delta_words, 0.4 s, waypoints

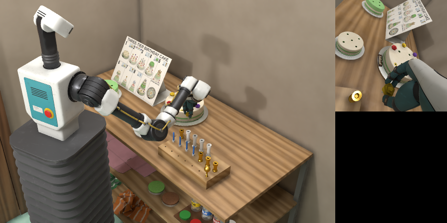R 109 1266 1818, 0 100 -1, -36 0 93, 21, tips 14 28 125, 24 64 126, 6 65 125, -10 43 56, -22 42 51. Base. Camera 1443, 0 57 82, 100 0 0

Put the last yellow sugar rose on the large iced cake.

R left 20 down 35 away 134 cw 23 close 15t502511498i500493499m500497499r500500500l501500501 B500500500
